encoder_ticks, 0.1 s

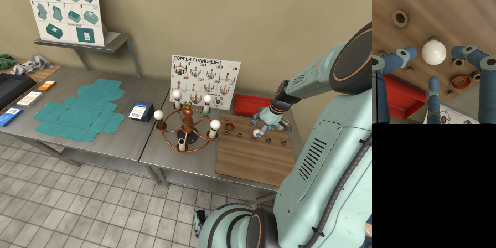R joints 27 27 108 4 40 -113, 412 -215 953, -1 0 -100, 12 99 0, 58, tips 0 -37 146, 32 18 147, -32 18 147. Torso joints 304. Base. Head -4 54. Camera 43 205 1547, 59 -4 -81, -7 -100 0
2357,2358,3282,2094,2501,759,58,0,-37,146,32,18,147,-32,18,147,304,0,0,2048,2002,2663

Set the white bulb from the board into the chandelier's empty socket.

2356,2384,3288,2097,2467,757,48,0,-32,146,27,15,147,-27,16,147,304,0,0,2048,2003,2663
